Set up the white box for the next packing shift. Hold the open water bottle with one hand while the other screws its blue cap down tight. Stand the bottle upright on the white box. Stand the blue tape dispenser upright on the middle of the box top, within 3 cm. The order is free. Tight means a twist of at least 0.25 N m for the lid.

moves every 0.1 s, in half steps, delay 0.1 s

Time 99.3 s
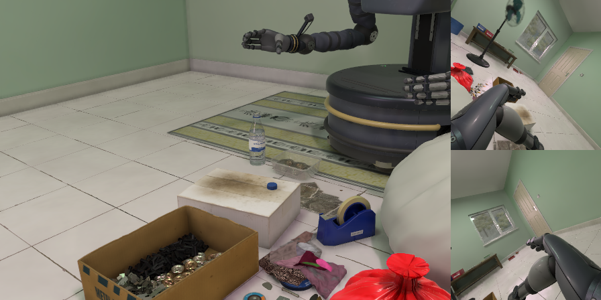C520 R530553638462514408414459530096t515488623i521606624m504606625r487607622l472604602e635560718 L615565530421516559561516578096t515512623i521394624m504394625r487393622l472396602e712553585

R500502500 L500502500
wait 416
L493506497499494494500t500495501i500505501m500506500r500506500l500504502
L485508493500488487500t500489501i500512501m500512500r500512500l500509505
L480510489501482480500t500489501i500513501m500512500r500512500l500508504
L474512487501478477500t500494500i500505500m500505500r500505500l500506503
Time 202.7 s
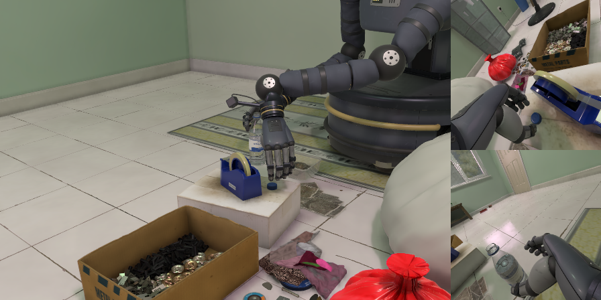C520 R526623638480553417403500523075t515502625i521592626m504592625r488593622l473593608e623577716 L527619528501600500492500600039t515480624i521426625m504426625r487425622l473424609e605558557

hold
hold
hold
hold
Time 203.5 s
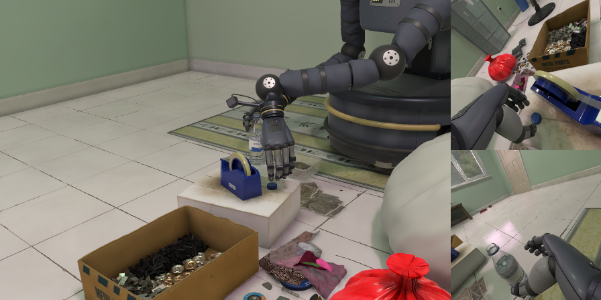C520 R526623638480553417403500523075t515502625i521592626m504592625r488593622l473593608e623577716 L527619528501600500492500600039t515480624i521426625m504426625r487425622l473424609e605558557

hold
hold
hold
hold
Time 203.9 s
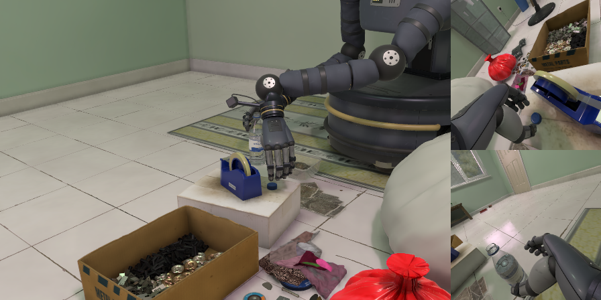C520 R526623638480553417403500523075t515502625i521592626m504592625r488593622l473593608e623577716 L527619528501600500492500600039t515480624i521426625m504426625r487425622l473424609e605558557

hold
hold
hold
hold
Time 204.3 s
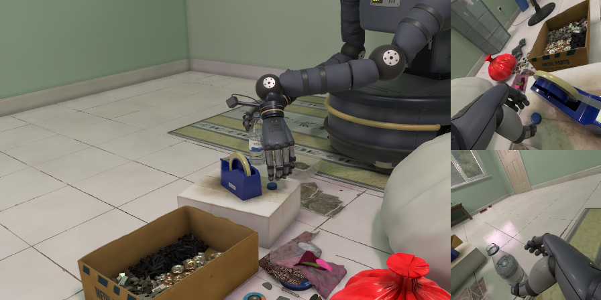C520 R526623638480553417403500523075t515502625i521592626m504592625r488593622l473593608e623577716 L527619528501600500492500600039t515480624i521426625m504426625r487425622l473424609e605558557

hold
Re495498509
Re489494517
R499502502e486494520
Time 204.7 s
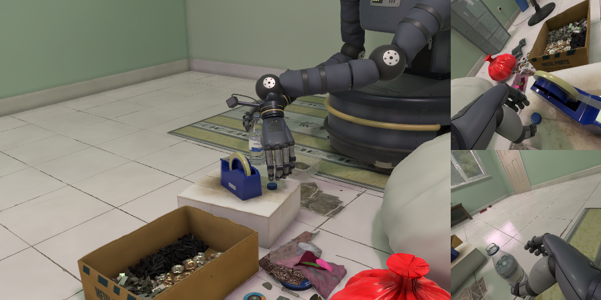C520 R526623639480553418403500523075t515502625i521592626m504592625r488593622l473593608e622577717 L527619528501600500492500600039t515480624i521426625m504426625r487425622l473424609e605558557

Re486494520
Re485492519
Re485492519
R500504497e486496511
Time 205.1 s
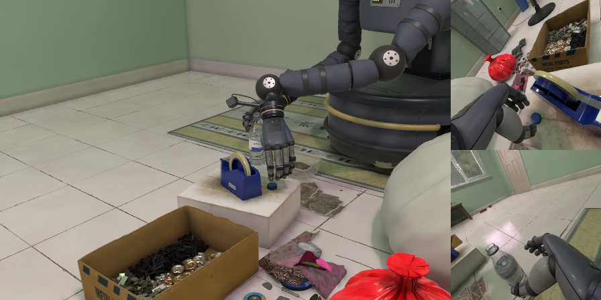C520 R526623639480553417403500523075t515502625i521592626m504592625r488593622l473593608e619576721 L527619528501600500492500600039t515480624i521426625m504426625r487425622l473424609e605558557

R497508487e491502498
R493514474e491510480 L499508502
R490524458e489518463 L499518502
R492524460e485516467 L500522500
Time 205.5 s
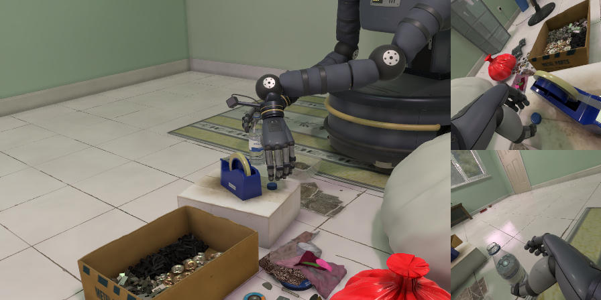C520 R525625635480553417403500523075t515502625i521592626m504592625r488593622l473593608e616578716 L527620528501600500492500600039t515480624i521426625m504426625r487425622l473424609e604558557

R495512478e484506492
R499504494e481496513
R500502500e481492520
Re478492521
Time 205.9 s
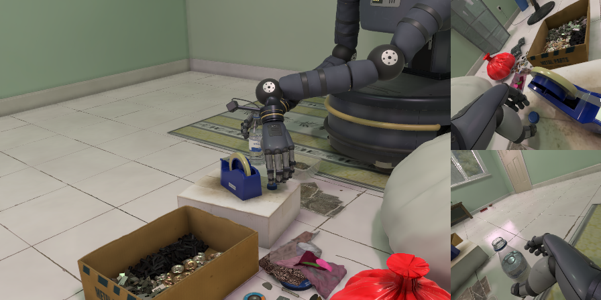C520 R524627630480553417403500523075t515502625i521592626m504592625r488593622l473593608e613579716 L527622528501600500492500600039t515480624i521426625m504426625r487425622l473424609e604558558

R498506496t500503500i500496500m500495500r500495500l500496501e477494515 L500508500t501498500r500502500l500502500
R495512478e481504492 L499520502t501492499i500503500m500502500
R491518467i500496500 L499528502t500498500i500500501m500500501
R494516469t500499500i500501500m500499500 L497528500t501491499i500504500m500502500
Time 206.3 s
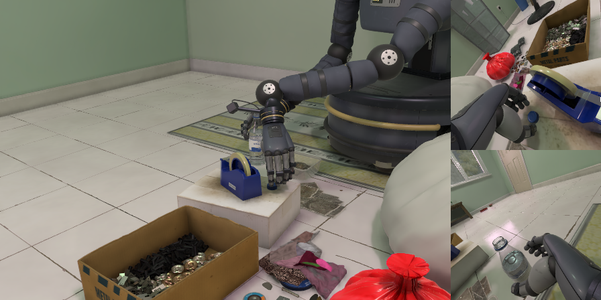C520 R523628627480553417403500523069t515504625i521589626m504588625r488588622l473587610e610580714 L527624528501600500492500600034t515476624i521428625m504427625r487427622l473425609e603558559

R496512479t500507500i500497500m500498500 L498522499t500503500i500500501
Rt500502500i500499500m500499500 Li500500499
Rt500508500i500496500m500497500 L500506500i500498500
Rt500499500i500500499m500499500r500499500 Lt500500501i500502500m500501500r500502500l500501500
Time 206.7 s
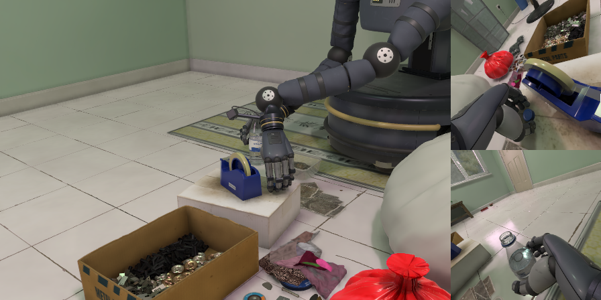C520 R523630624480553417403500523064t515508625i521587626m504587625r488588622l473586610e609581711 L527627528501600500492500600034t515477624i521429625m504428625r487427622l473425609e602557560

Rt500503500i500496500m500495500r500495500l499500499 Lt500497500i500503500m500505500r500505500l500504500
R500504500t500503500i500495500m500495500l499500499 Lt500496500i500504500r500505500
Rt500503499i500494500m500495500r500495500l499501499 Lt500495500i500505500m500505500r500505500l500504500
Rt500503500i500495500m500495500r500495500l499502498 Lm500505500r500505500l500505500
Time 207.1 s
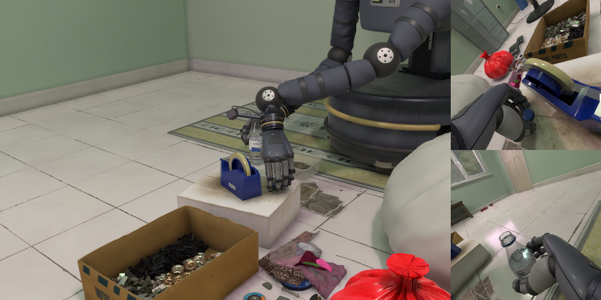C520 R523630624480553417403500523056t515511625i521582625m504582625r488583622l473583611e609581711 L527627528500600500492500600029t515476624i521432625m504432625r487432622l473429609e602557560

Rt500504500i500495500m500495500r500495500l499503498 Lt500495500i500504500m500505500r500505500
Rt500504500i500495500m500495500r500495500l499505498 Lt500494500i500505500m500505500r500505500l500505500
Rt500499500i500495500m500500499r500495500l500506499 Lt500497500i500505500m500505500r500505500l500505500
Rt500501500i500499500m500499500r500494500l500502500 Lt500497499i500501500m500501500r500505500l500506500
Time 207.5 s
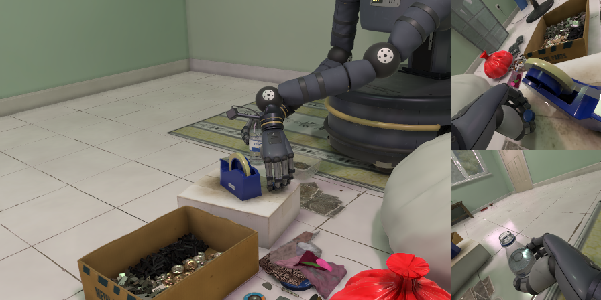C520 R523630624480553417403500523049t515513625i521577625m504578626r488578622l472587609e609581711 L527627528500600500492500600022t515474625i521436626m504437626r487438622l473434609e602557560

Rt500512498i500495499m500496499l500498501 Lt501487496i500504498m500502498r500503500
Rt501523496i500491498m500493499l500498501 Lt502477493i500509497m500504498
Rt502528494i500488498m500493498r500497499l500498500 Lt503472491i500512496m500507497
Rm500493498r500496499l501500500 Lt502475492i499513496m501508497
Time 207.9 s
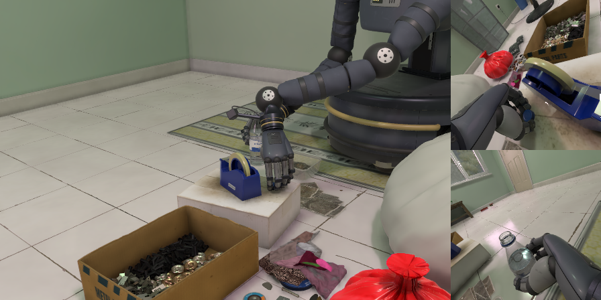C520 R523630624480553417403500523046t516515624i521575625m504577625r488575622l472588610e609581711 L527627528500600500492500600019t515471624i521437625m504436625r487442622l473439609e602557560

Rt501526495i499486498m500491498l500501500 Lm501510496r500501500l499501500
Rl501500500 Li499514495
Rl500501500
Rr500496499
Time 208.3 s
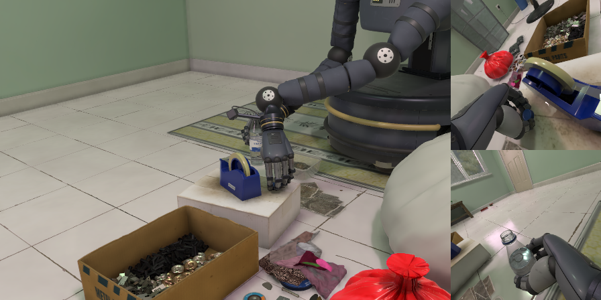C520 R523630624480553417403500523044t516517624i521574625m504576625r487574622l473587610e609581711 L527627528500600500492500600018t516470624i521437625m504436625r487443622l472440609e602557560

hold
hold
hold
R499504502
